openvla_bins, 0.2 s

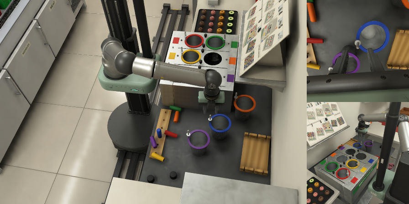R 265 40 1551, 11 59 80, 99 2 -14, 40. Base. Camera 1501, -11 -59 -80

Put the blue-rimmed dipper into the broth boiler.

129 134 136 128 128 128 93 128 128 128
